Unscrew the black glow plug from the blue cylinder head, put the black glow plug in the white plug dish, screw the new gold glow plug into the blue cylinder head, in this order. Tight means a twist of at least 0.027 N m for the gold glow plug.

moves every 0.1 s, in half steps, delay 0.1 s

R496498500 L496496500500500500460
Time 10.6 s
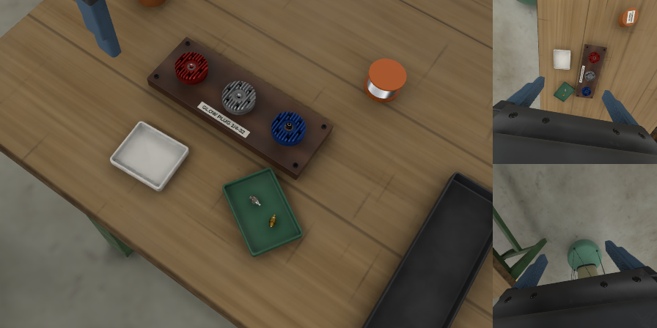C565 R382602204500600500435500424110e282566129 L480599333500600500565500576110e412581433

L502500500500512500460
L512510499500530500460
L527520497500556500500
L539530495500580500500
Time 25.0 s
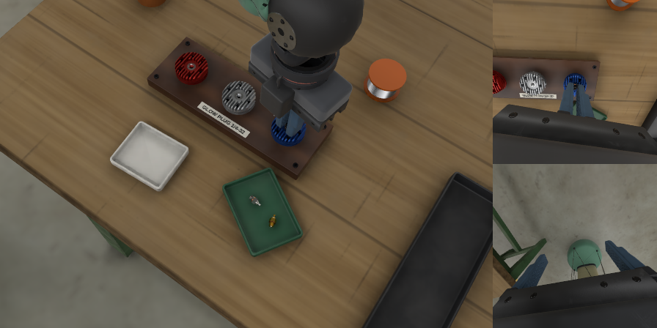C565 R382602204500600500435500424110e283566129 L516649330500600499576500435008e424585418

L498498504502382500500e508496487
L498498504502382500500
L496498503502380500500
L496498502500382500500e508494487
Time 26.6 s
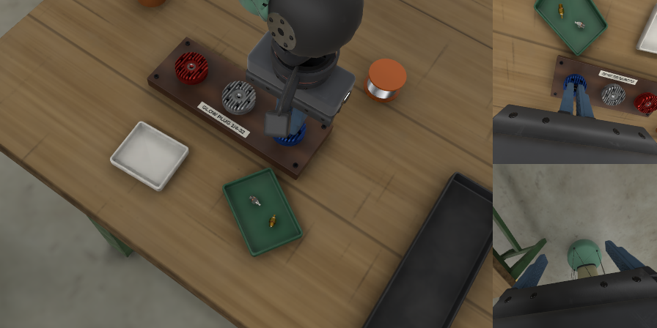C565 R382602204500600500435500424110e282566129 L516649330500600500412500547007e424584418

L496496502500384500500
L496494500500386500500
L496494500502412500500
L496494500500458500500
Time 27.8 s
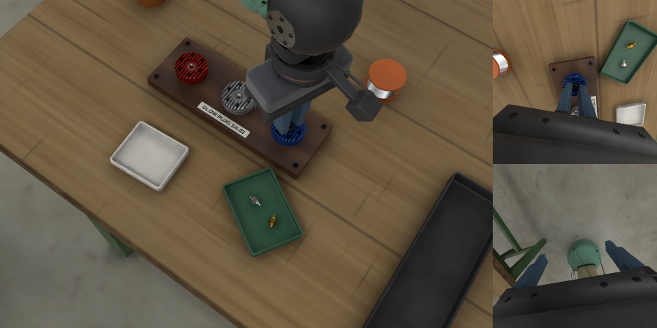C565 R382602204500600500435500424110e282566129 L516648331500600500415500448013e424584419

L498496498500540500500
L498494498500570500500
L496496502502596500500
L496496502500612500500e508496487
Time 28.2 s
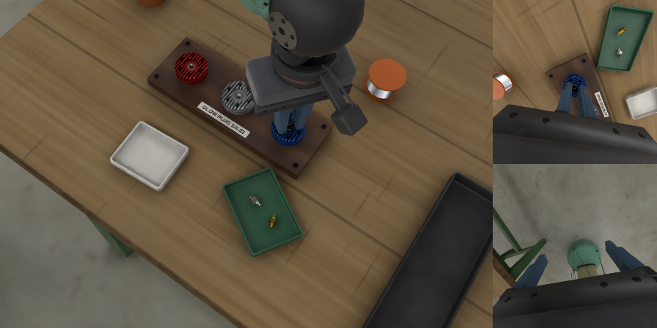C565 R382602204500600500435500424110e282566129 L516648330500600500402500480013e424584418

L496496500500618500500
L498494500500618500500
L498496500500618500500e510494483
L498498500500616500500
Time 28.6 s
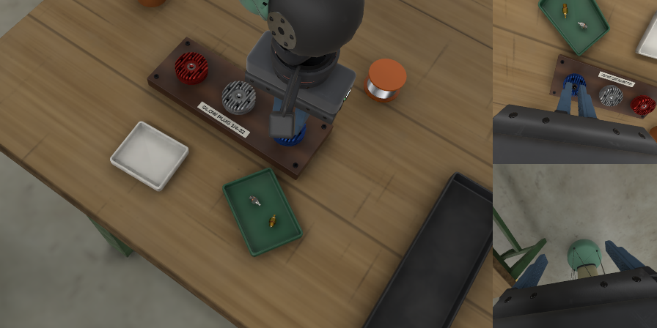C565 R382602204500600500435500424110e282566129 L516648330500600500419500559013e424584418

L498494500500618500500
L496496502500618500500
L496496500500618500500e510498485
L496496500500614500500
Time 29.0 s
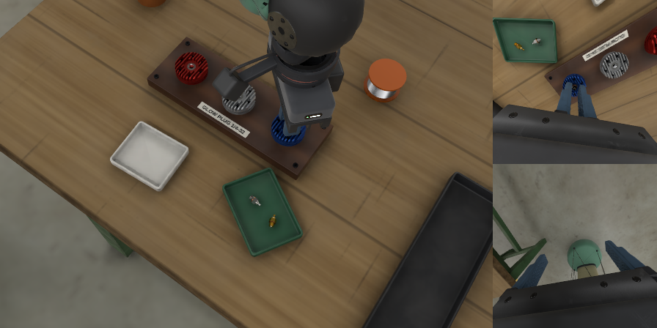C565 R382602204500600500435500424110e282566129 L516648331500600500490500600013e424585418

L498494498500618500500e510492483
L496496502500616500500
L498494500500618500500
L496498502500616500500e510498485
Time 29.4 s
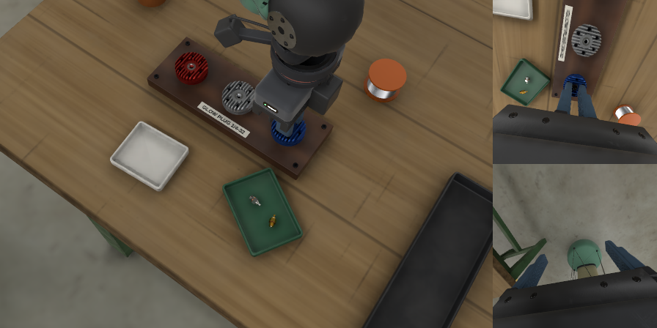C565 R382602204500600500435500424110e282566129 L516648330500600500567500574013e424585418

L498496500500618500500
L498494500500616500500
L496496500500616500500e510498485
L496496500500618500500
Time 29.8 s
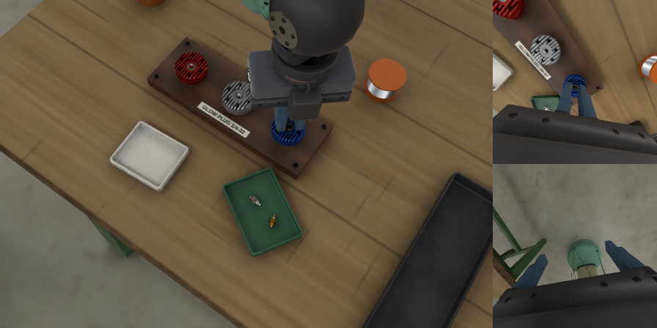C565 R382602204500600500435500424110e282566129 L516648330500600500600500499013e424585418

L496496500500616498500
L498496500500616500500e508500487
L498496500500618500500
L498494500500616500500e510492483
